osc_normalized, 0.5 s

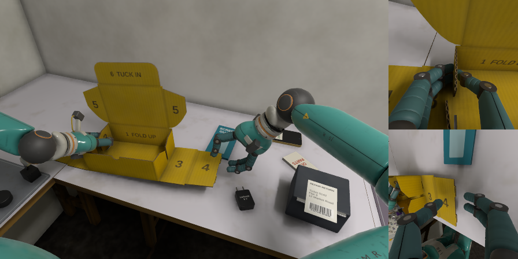R 521 -251 71, 9 54 -84, -7 -83 -55, 40, tips 0 -29 145, 12 28 147, -12 28 146. L 572 114 29, 81 -17 -56, -11 -98 13, 0, tips 0 9 144, 12 -5 146, -12 -5 146. Base. Camera 45 -250 537, 77 13 -62, 18 -98 2

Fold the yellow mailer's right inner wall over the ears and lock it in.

[-0.014, 0.069, -0.165, -0.002, 0.030, 0.014, 0.37, 0.000, 0.000, 0.000, 0.000, 0.000, 0.000, 0.000, 0.000, 0.000, 0.000, 0.000, 0.000, 0.000, 0.000, 0.000, 0.99, 0.000, 0.000, 0.000, 0.000, 0.000, 0.000, 0.000, 0.000, 0.000, 0.000, 0.000, 0.000]
